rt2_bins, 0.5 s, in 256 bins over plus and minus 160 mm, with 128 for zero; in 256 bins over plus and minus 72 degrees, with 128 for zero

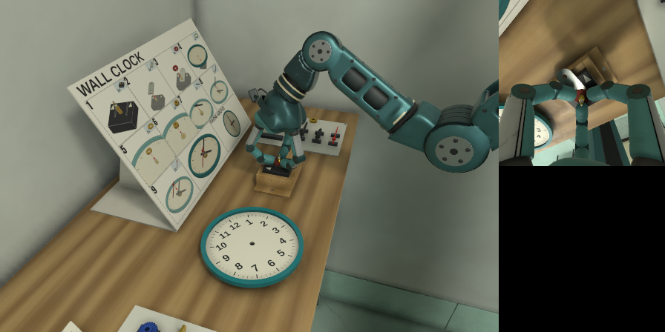R 397 369 904, -1 0 -100, -17 -99 0, 18, tips 0 -18 136, 15 8 136, -15 9 136. Base. Camera -207 576 1354, 79 -19 -58, -24 -97 -2

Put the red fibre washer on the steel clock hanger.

0 128 128 127 128 128 128 250 128 128 129 128 128 128 128 128 128 128 128 128
